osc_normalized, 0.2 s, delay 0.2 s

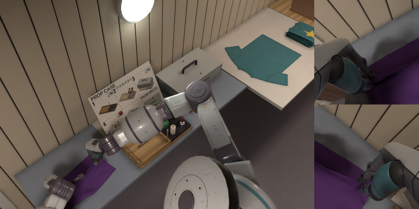R 766 -31 871, 0 0 -100, 99 15 0, 0, tips 21 45 154, 36 59 154, 6 59 154. L 733 204 871, 0 -1 -100, -99 -16 0, 0, tips 20 -47 154, 36 -57 153, 5 -62 155. Base. Camera -5 272 2230, 46 -44 -77, -68 -73 0

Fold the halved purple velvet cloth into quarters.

[-0.004, 0.000, 0.003, 0.000, 0.000, 0.000, 1.00, 0.000, 0.000, 0.000, 0.000, 0.000, 0.000, 0.000, 0.000, 0.000, 0.000, 0.000, 0.000, 0.000, 0.000, 0.000, 1.00, 0.000, 0.000, 0.000, 0.000, 0.000, 0.000, 0.000, 0.000, 0.000, 0.000, 0.000, 0.000]
